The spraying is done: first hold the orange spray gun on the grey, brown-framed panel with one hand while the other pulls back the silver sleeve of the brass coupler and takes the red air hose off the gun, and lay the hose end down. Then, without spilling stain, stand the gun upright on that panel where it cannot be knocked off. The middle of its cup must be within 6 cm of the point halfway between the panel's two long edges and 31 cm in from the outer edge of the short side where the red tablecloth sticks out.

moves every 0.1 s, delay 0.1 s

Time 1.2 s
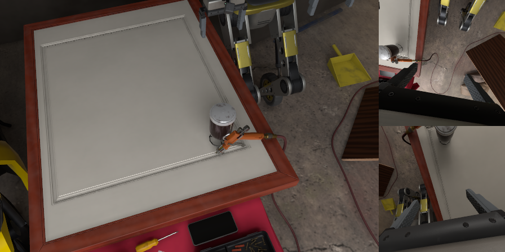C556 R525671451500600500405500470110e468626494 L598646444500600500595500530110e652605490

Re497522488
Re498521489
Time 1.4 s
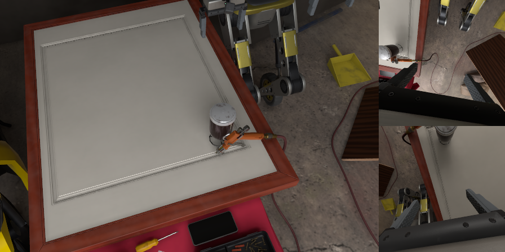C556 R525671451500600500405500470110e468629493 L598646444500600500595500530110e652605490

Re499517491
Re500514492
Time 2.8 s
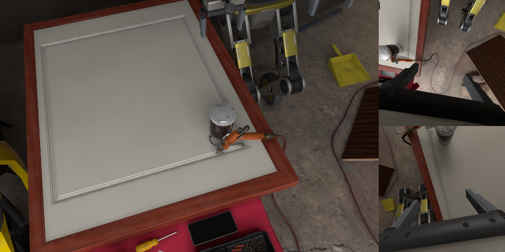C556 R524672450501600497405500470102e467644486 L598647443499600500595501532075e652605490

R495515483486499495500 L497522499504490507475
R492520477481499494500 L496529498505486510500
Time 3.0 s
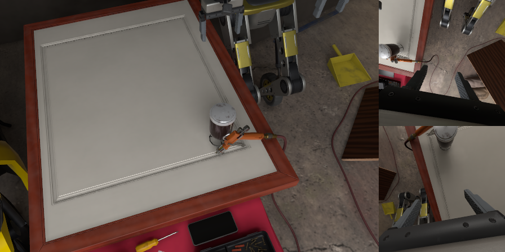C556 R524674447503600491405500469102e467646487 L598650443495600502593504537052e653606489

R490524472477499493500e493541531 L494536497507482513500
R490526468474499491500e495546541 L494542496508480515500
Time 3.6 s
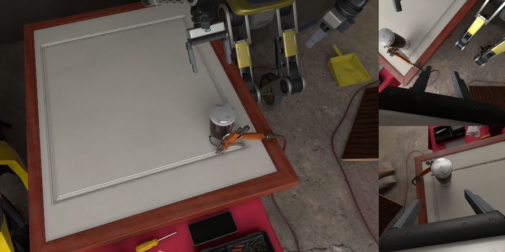C556 R517690427521577440405501468102e465674510 L594676441462592509564520574050e667621485

R489522473475499492500e517531537 L495539495507480514500
R491520475476499492500e511514528 L496535495506482513500
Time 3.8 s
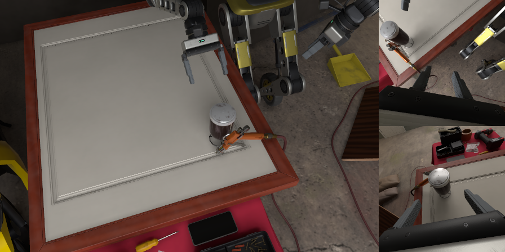C556 R515695421526563427406501467102e468681520 L592685439450586508550522584050e672628484

R495519480478497492500e497486519 L496532494506483512500
R498519487480495492500e486465506 L496532494506484512500
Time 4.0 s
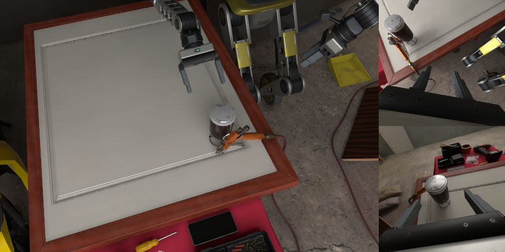C556 R513699416531548418406500465102e470685526 L591692438441581504536522591050e675633484

R500519490481493491500e484463492 L496532495506484512500
R502520492481491490500e487471478 L496534494506483512500
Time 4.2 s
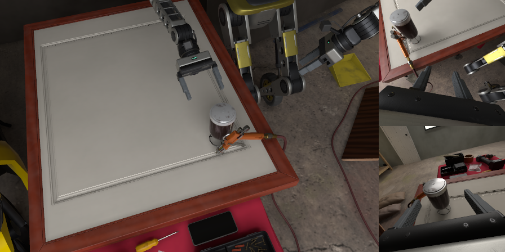C556 R513704413539530413409501460102e466674527 L590701437432574499520519596050e679642484

R503520494481490490500e492486471 L496536493507481513500
R504518497482490491500e498502472 L496538493508480514500
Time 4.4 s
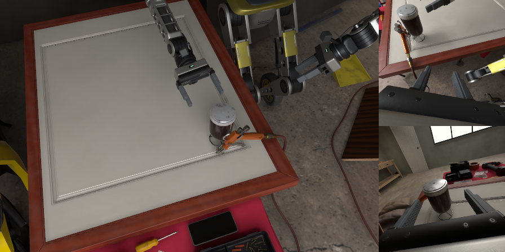C556 R514708412545519413411501455102e465671524 L590707436428569495509517598050e680646484

R504514498484491492500e503514478 L496539493507480515500
R503511498488493494500e506518484 L497535493506482513500
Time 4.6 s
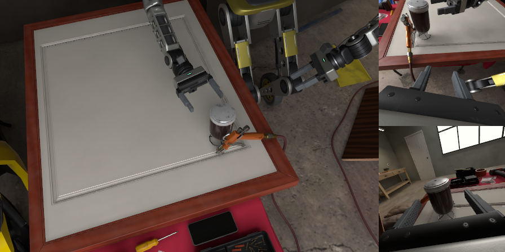C556 R514711411552505415414501448102e464671517 L589715434422561487492511599050e682654486

R502508499492495496500e505515490 L498529494505486510500
R501504500496497497500e503509496 L498520495504490508500
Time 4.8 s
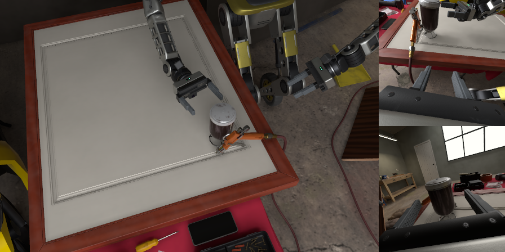C556 R515713411556496417417500444102e465675514 L588722433419555480479505598050e683663487

Re501503499 L499514497503493505500
L500506498501496502500
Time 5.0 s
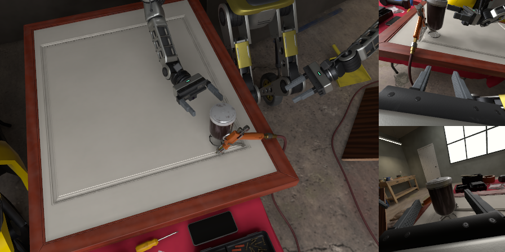C556 R515714411557493418418500443102e466677513 L588726432417551476473501596050e683669489

L500503499500498501500
L500501501
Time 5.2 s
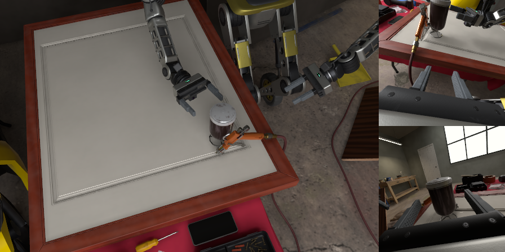C556 R515714411557493418418500443102e466677513 L588727431417550474470500595050e683671489

hold
hold
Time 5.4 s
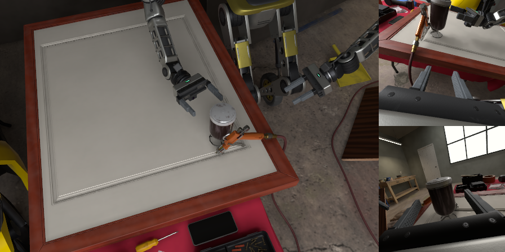C556 R515714411557493418418500443102e466677513 L588727432417550474470500595050e683672490

R503500495
R508500490500501500500
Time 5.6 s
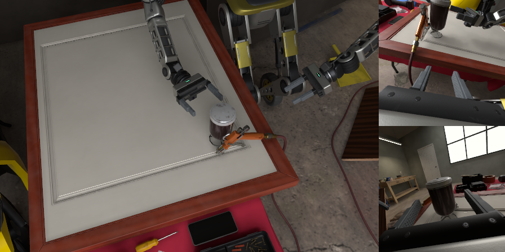C556 R515714411557493418418500443102e466677513 L588727432417550474470500595050e683672490

R514501482
R519501475500501500500
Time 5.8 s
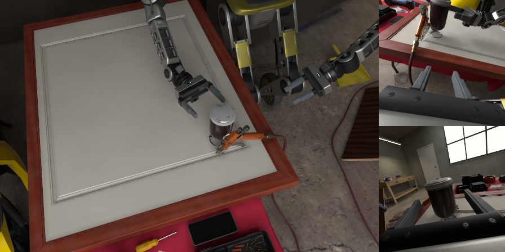C556 R517714408556493418418500443102e467679511 L588727432417550474470500595050e683672490

R521501471500502500500
R521501471
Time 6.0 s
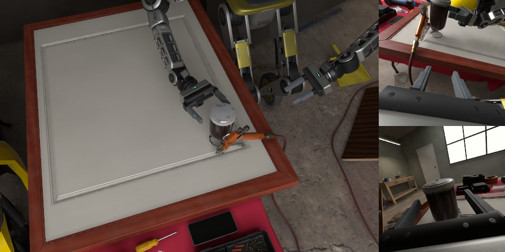C556 R522714402556492417417500444102e469683508 L588727432417550474470500595050e683672490

R517501476
R512501482501501501500
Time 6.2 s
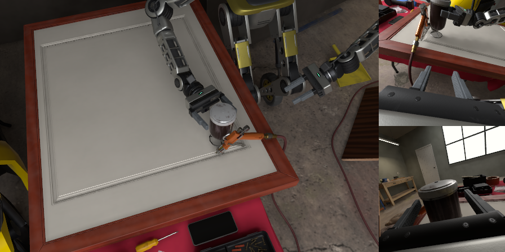C556 R526714396555492417417500445102e472688504 L588727432417550474470500595050e683672490

R509501488
R508501489
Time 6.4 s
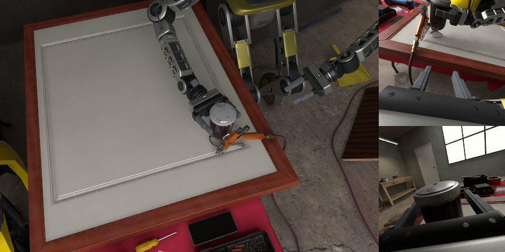C556 R529715392554493416416500445102e474691500 L588727432417550474470500595050e683672490

R507500489500500500500
R506500490
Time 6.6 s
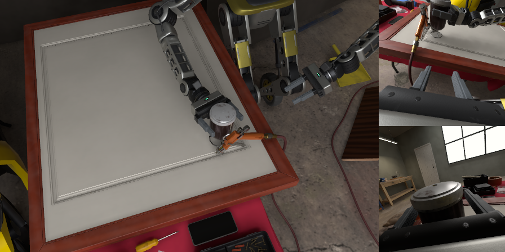C556 R531715389554493416416500445102e476692498 L588727432417550474470500595050e683672490

R504500494
hold
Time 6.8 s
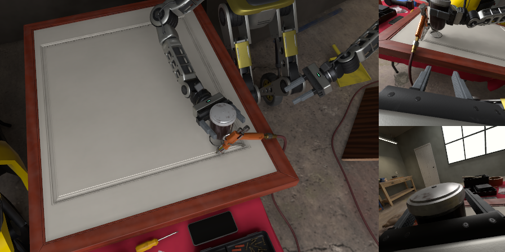C556 R532715388555493416416500445102e476692497 L588727432417550474470500595050e683672490

hold
R500500500500500500460
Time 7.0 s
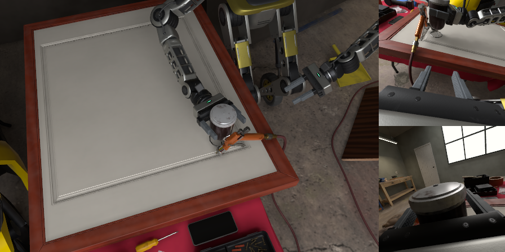C556 R532715388555493416416500445102e477692496 L588727432417550474470500595050e683672490

R500500500500500500460
R500500500500500500460
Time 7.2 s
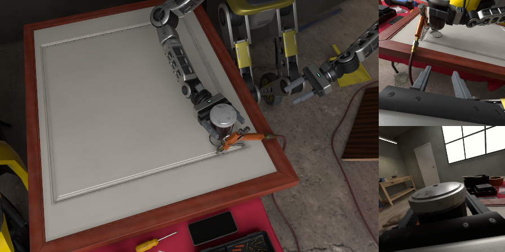C556 R532715388555493416416500445077e477692496 L588727432417550474470500595050e683672490

R500500500500500500490
R500500500500500500490
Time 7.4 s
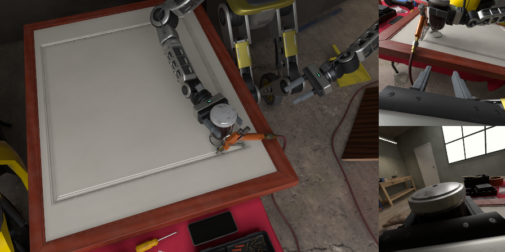C556 R532715388555493416416500445075e477692496 L588727432417550474470500595050e683672490

R500500500500500500490
hold
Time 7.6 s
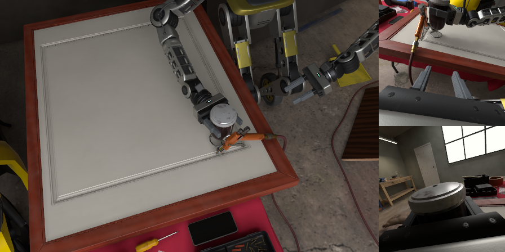C556 R532715388555493416416500445075e477692496 L588727432417550474470500595050e683672490

hold
hold
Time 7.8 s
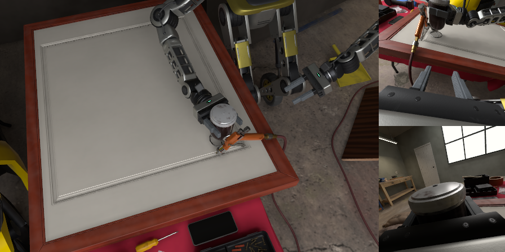C556 R532715388555493416416500445075e477692496 L588727432417550474470500595050e683672490

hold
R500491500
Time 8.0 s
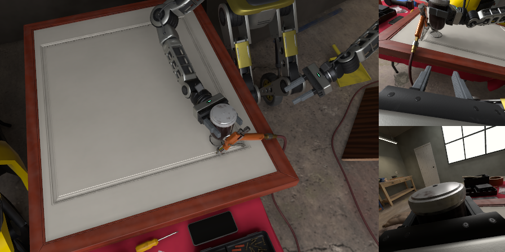C556 R532715388555493416416500445075e477692496 L588727432417550474470500595050e683672490

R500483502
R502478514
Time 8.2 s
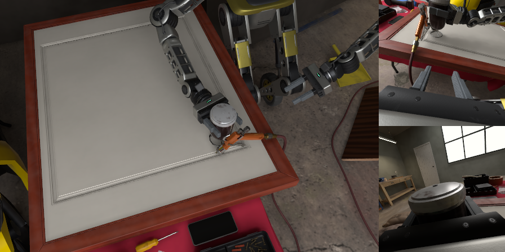C556 R532714388554494416416500446075e476692497 L588728432417550474470500595050e683672490

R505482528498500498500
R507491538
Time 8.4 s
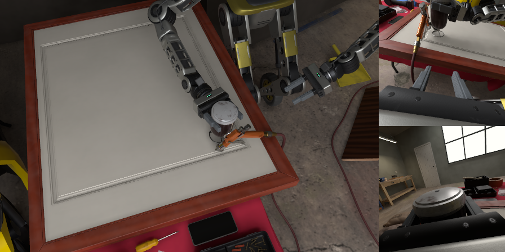C556 R532710392554494416416499446076e474690499 L588727432417550474470500595050e683672490

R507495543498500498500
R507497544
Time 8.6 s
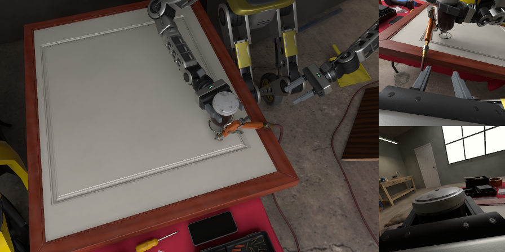C556 R533709401554494416416499446076e474691507 L588727432417550474470500595050e683672490

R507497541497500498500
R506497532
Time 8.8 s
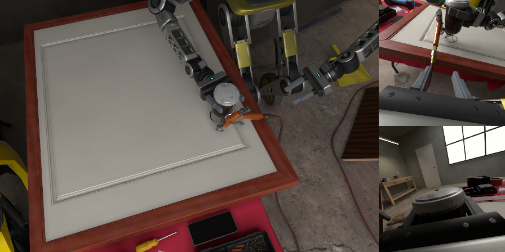C556 R534709410554493416416499446077e473692516 L588727432417550474470500595050e683672490

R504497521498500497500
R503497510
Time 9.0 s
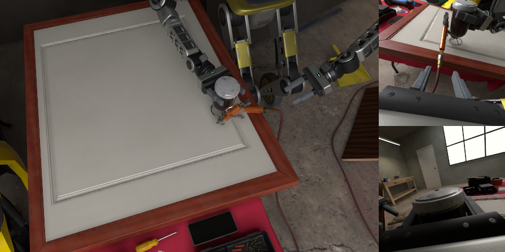C556 R535709416554491416416499446077e474692523 L588727432417550474470500595050e683672490

hold
R501497501500500499460
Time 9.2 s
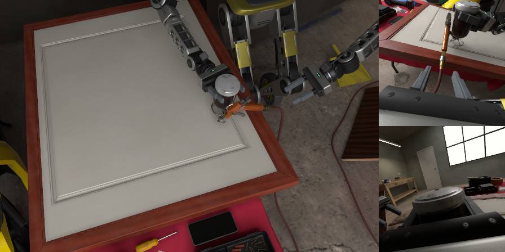C556 R536709418554490416416499446075e475692525 L588727432417550474470500595050e683672490

R500498501500500499490
R500497500500500499490
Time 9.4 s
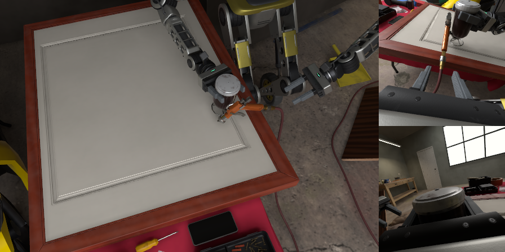C556 R536709418553490416416499446075e475693525 L588727432417550474470500595050e683672490

R500498500500500499490
hold
